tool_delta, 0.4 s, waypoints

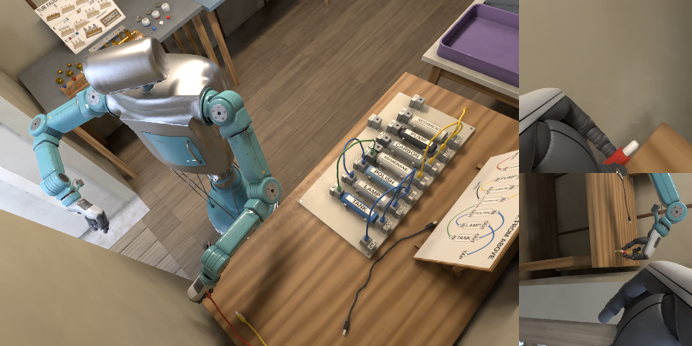R -804 953 340, -14 85 -51, 97 0 -26, 18, tips 15 24 124, 15 70 125, 7 43 74. L -401 1059 116, 0 100 -9, 77 6 63, 3, tips 16 -34 124, 16 -58 125, 6 -44 67. Base. Camera 1147, -18 87 47, 98 20 0

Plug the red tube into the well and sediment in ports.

R500500500500500500499t500500500i500500500m500500500 L511503430516486529497t502482494i503517493m500500496
